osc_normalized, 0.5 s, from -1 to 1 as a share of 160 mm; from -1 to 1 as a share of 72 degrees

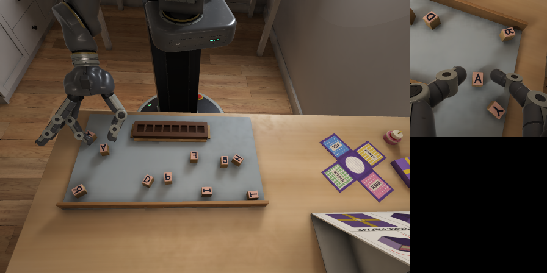R 437 -303 882, 68 -7 -73, 0 -100 9, 34, tips 0 -30 176, 30 122 159, 0 27 178, -30 122 159. Camera 824 -160 1406, -51 20 -84, 27 96 7

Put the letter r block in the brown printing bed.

[0.014, -0.005, 0.026, 0.042, 0.231, -0.023, 0.55, 0.000, 0.000, 0.000, 0.000, 0.000, 0.000, 0.000, 0.000, 0.000, 0.000, 0.007, -0.008]
